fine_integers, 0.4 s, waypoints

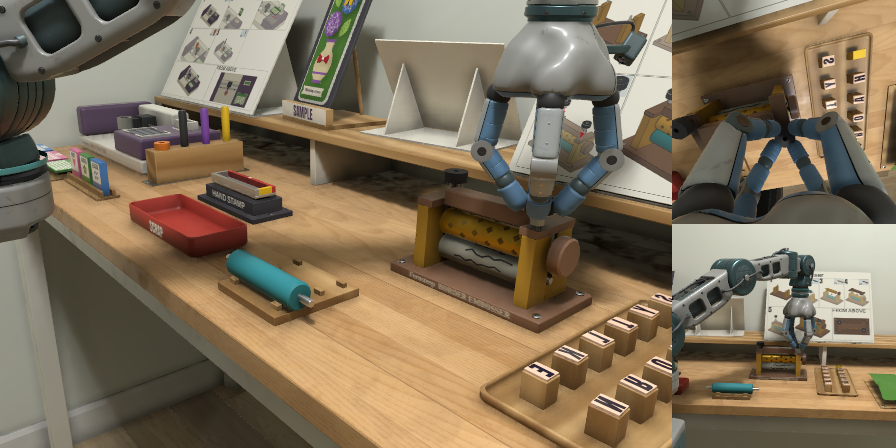R 607 -370 123, 0 0 -100, -88 -48 0, 21, tips 0 -19 155, 21 0 156, 0 20 156, -18 0 156. Base. Camera 87 -639 280, 65 69 -32, 73 -69 1
60652,-36972,12346,-26992,16074,4,2058,0,-1918,15539,2097,0,15638,0,2040,15632,-1841,0,15565,0,0,0

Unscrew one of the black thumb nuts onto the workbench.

60727,-36993,12463,-31306,2577,-60,669,0,-1005,15112,139,0,14567,0,60,14630,-153,0,14670,-50,2,5
